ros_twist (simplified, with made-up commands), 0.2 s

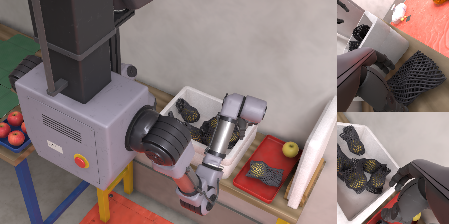R 496 -264 192, -1 -1 -100, 92 40 -2, 47, tips 15 16 124, 23 78 125, 5 78 125, -11 40 66, -27 38 59. L 498 141 41, 26 -3 -97, 11 99 0, 82, tips 15 2 124, 25 -95 126, 5 -95 126, -11 -40 66, -27 -38 59. Base. Camera -654 -622 1376, 63 36 -69, 52 -85 3

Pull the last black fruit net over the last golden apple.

right_twist: {linear: {x: -0.004, y: -0.102, z: -0.074}, angular: {x: 0.01, y: 0.00, z: -0.67}}
right_gripper: {position: 0.067}
right_thumb: {thumb_x: 0.000, thumb_y: -0.032, thumb_z: 0.000}
right_index: {index_x: 0.002, index_y: 0.038, index_z: 0.001}
right_middle: {middle_x: 0.000, middle_y: 0.035, middle_z: 0.000}
right_ring: {ring_x: 0.000, ring_y: 0.000, ring_z: 0.000}
right_little: {little_x: 0.000, little_y: 0.000, little_z: 0.000}
left_twist: {linear: {x: 0.000, y: 0.000, z: 0.000}, angular: {x: 0.00, y: 0.00, z: 0.00}}
left_gripper: {position: 0.082}
left_thumb: {thumb_x: 0.000, thumb_y: 0.000, thumb_z: 0.000}
left_index: {index_x: 0.000, index_y: 0.000, index_z: 0.000}
left_middle: {middle_x: 0.000, middle_y: 0.000, middle_z: 0.000}
left_ring: {ring_x: 0.000, ring_y: 0.000, ring_z: 0.000}
left_little: {little_x: 0.000, little_y: 0.000, little_z: 0.000}
cmd_vel: {linear: {x: 0.000, y: 0.000}, angular: {z: 0.00}}
